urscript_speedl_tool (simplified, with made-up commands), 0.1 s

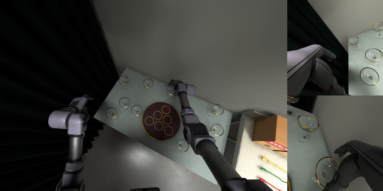R 253 882 403, 0 100 0, -32 0 95, 96, tips 15 -12 123, 26 105 124, 5 106 125, -11 40 66, -27 37 60. L -333 673 185, 0 100 0, 5 0 -100, 96, tips 15 12 123, 26 -105 124, 5 -106 125, -11 -40 66, -27 -37 60. Base. Head -3 69. Camera 1011, 0 93 36, 100 0 0

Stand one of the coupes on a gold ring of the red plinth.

right: speedl(in_tool([0.006, 0.000, 0.085, 0.00, 0.00, 0.00]), a=5)
right: rq_move(0)
right: set_thumb([0.000, 0.000, 0.000])
right: set_index([0.000, 0.000, 0.000])
right: set_middle([0.000, 0.000, 0.000])
right: set_ring([0.000, 0.000, 0.000])
right: set_little([0.000, 0.000, 0.000])
left: speedl(in_tool([0.000, 0.000, 0.000, 0.00, 0.00, 0.00]), a=5)
left: rq_move(0)
left: set_thumb([0.000, 0.000, 0.000])
left: set_index([0.000, 0.000, 0.000])
left: set_middle([0.000, 0.000, 0.000])
left: set_ring([0.000, 0.000, 0.000])
left: set_little([0.000, 0.000, 0.000])
set_base([0.000, 0.000, 0.00])
set_head([0.00, 0.00])
